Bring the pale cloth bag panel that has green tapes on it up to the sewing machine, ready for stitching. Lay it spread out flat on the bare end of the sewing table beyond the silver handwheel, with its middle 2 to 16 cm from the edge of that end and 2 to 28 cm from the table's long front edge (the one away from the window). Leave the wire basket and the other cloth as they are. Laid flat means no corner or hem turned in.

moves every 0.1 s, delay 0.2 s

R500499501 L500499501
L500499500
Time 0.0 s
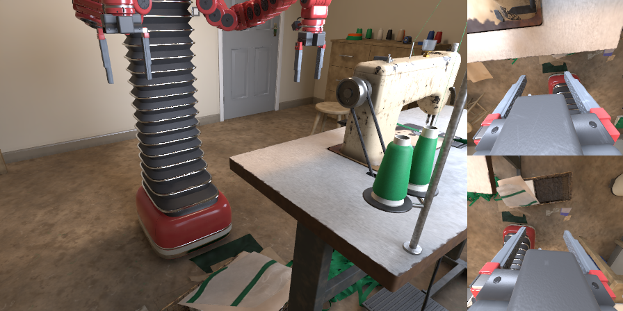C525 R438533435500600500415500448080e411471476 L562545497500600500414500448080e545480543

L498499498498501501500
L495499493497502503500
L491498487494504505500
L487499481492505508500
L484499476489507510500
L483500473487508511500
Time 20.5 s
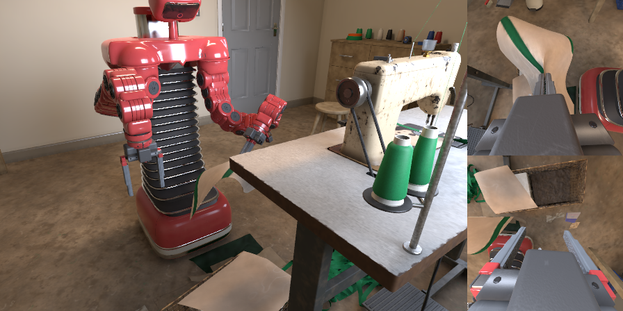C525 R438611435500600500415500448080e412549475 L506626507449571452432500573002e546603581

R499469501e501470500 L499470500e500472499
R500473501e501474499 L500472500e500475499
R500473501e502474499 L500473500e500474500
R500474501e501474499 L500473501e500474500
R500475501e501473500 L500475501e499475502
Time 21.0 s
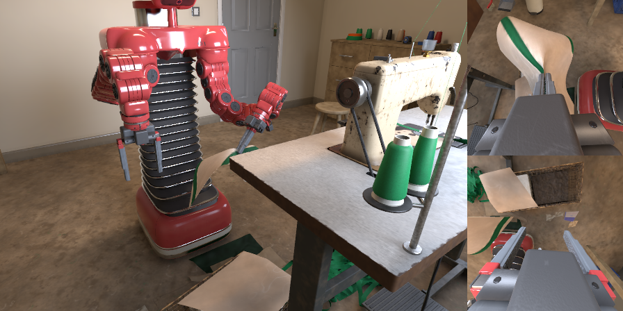C525 R438598435500600500415500448080e412537475 L506614507449571452432500573002e546591581

R500479501e501477500 L500479501e498478502
R500485501 L500486501e500486502
Le500493500
hold
hold
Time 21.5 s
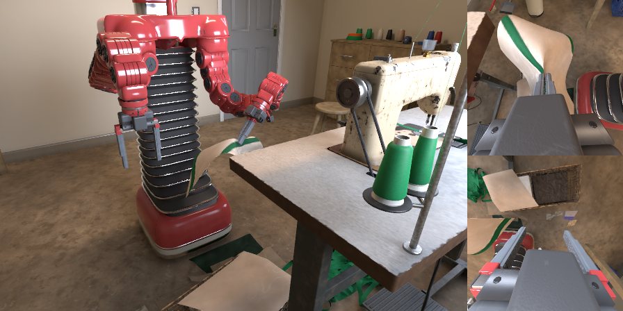C525 R438590435500600500415500448080e412527475 L506605507449571452432500574002e545581582

hold
hold
hold
hold
hold
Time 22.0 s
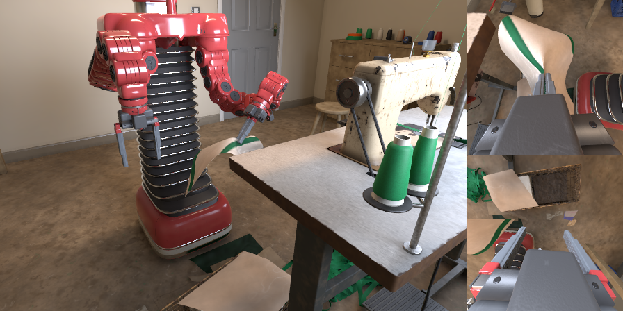C525 R438589435500600500415500448080e412526475 L506604507449571452432500573002e545581582

L500485499499499501500
L500471498499497501500
L500452496499494501500
L501439495498492501500
L503431491498490502500
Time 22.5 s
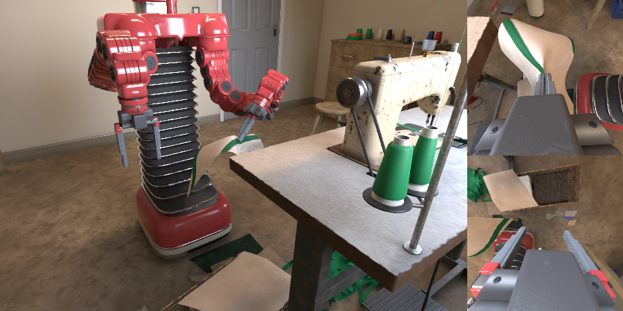C525 R438589435500600500415500448080e412526475 L506601506449571451431500573002e546579581

L506430486498487502500
L511438479498483502500e500459480
L516447472498479501500e496466478
L520460468498476501500e494477476
L522470465498475501500e490482475
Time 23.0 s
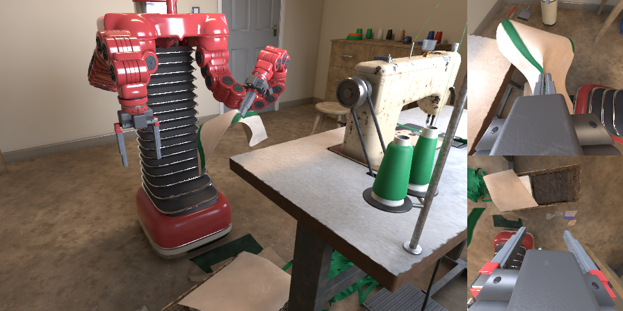C525 R438589435500600500415500448080e412526475 L508575502456569442421500561002e548561575

L524478464498475500500e486487476
L525483464499475500500e482489476
L526487463499475499500e480493471
L528489462499474499500
L529491459499474499500
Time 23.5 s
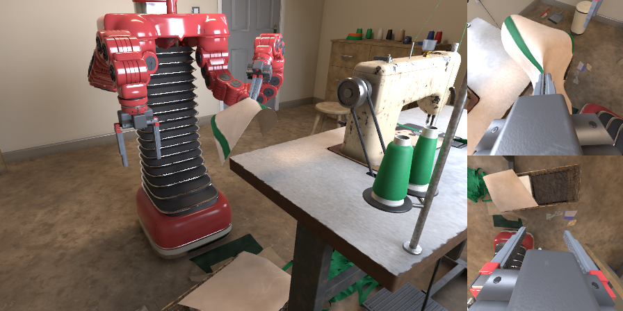C525 R438589435500600500415500448080e411526475 L517562487477567430405499530002e544552565

L531492456499474500500
L532494452499475500500
L533496448499475499500
L536499445499474499500
L537503442499474498500
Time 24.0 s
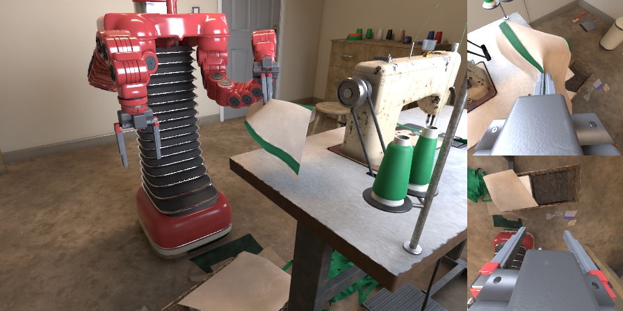C525 R438589435500600500415500448080e411526476 L529558468502567426400498495002e532550549

L537508442500474498500
L535513444501475497500e449485441
L528524452501479496500
L521536462500484496500
L512548476
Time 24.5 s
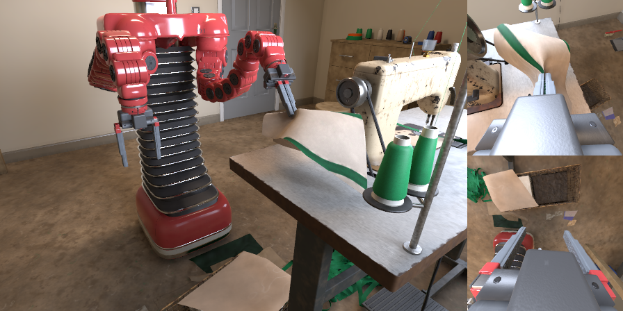C525 R438589435500600500415500448080e412526476 L544560443527568431408497461002e508545523

L506555488499495498500
L502554496
L500551499
L500541500
L500533501
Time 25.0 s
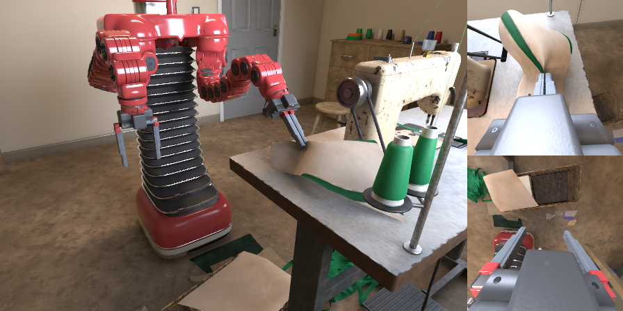C525 R438589435500600500415500448080e411526476 L549579432539567436415500448002e502554516

L500520501
hold
hold
hold
hold
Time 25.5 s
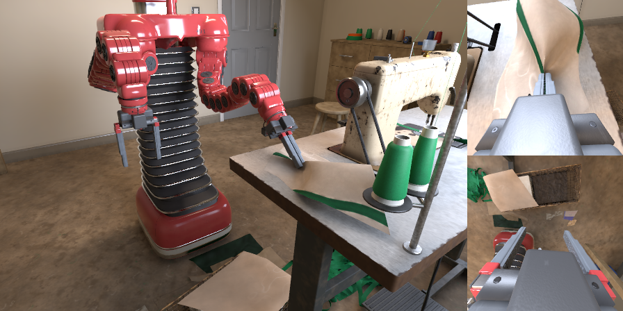C525 R438589435500600500415500448080e412526476 L549592431539566436415500448002e503565518

hold
L501498501
hold
hold
L501498502500500500513
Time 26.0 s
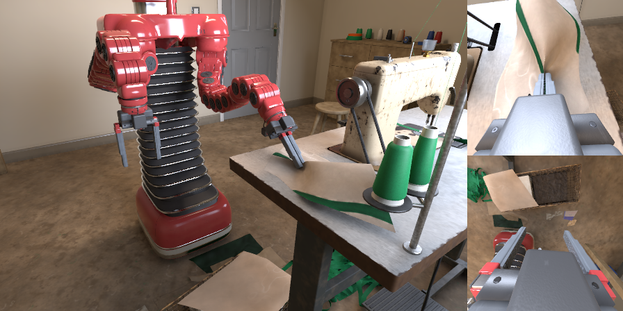C525 R438589435500600500415500448080e412526476 L549592431539566436415500448002e503564518

L501497502500500500538
hold
L501497501500500500540
L500497501500500500540
L500495501500500500530
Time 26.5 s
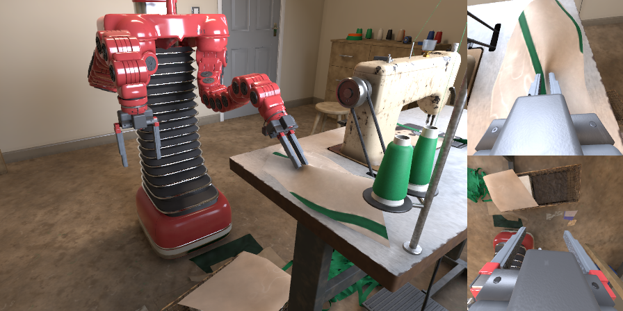C525 R438589435500600500415500448080e411526475 L549592432539567436415500448023e503564518

L498489505
L495480509
L490469518
L486462525501500501500
L481458533502500502500
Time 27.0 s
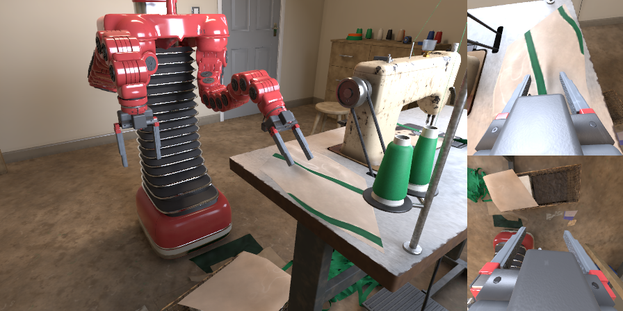C525 R438589435500600500415500448080e411526475 L548588432539566436415500448060e503563518

L478461540503500502500
L476465544504500503500e501482520
L477469543504500503500e498478522
L480474536504500503500e496477519
L485480528
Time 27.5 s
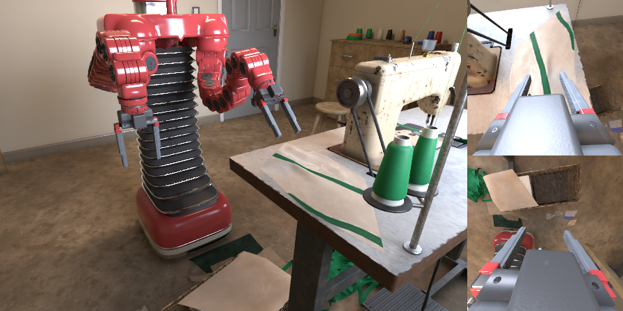C525 R438589435500600500415500448080e411526475 L540572448538569438415500448060e504559524

L491488518
hold
hold
hold
hold
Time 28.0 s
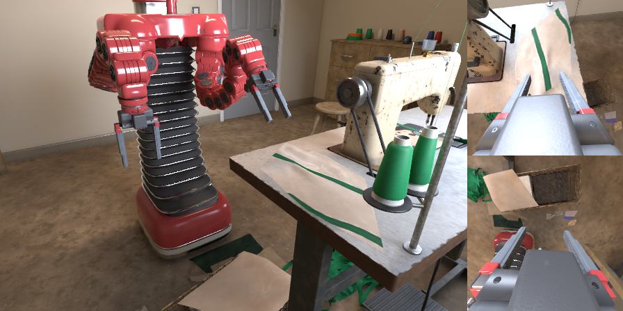C525 R438589435500600500415500448080e412526475 L535565457537571440415500448060e504553530

hold
hold
hold
hold
hold
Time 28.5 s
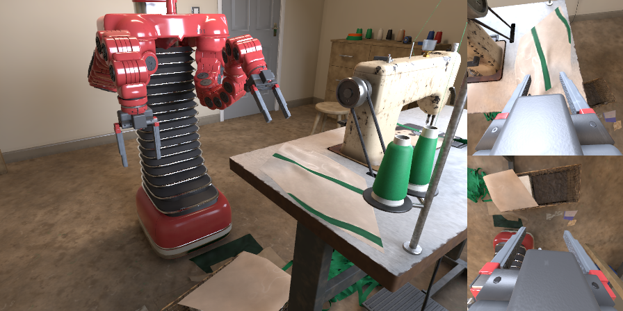C525 R438589435500600500415500448080e412526475 L535566457536571440415500448060e504552530

hold
hold
hold
hold
hold
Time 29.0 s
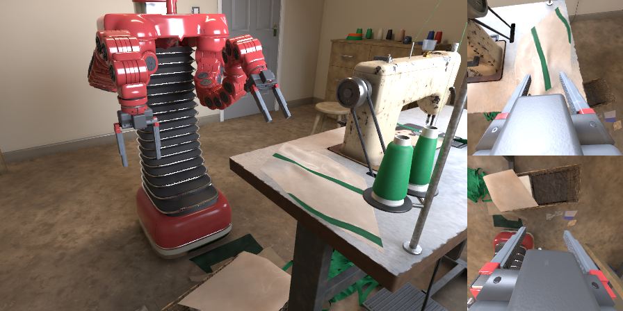C525 R438589435500600500415500448080e412526475 L535566457536571440415500448060e504552530

done
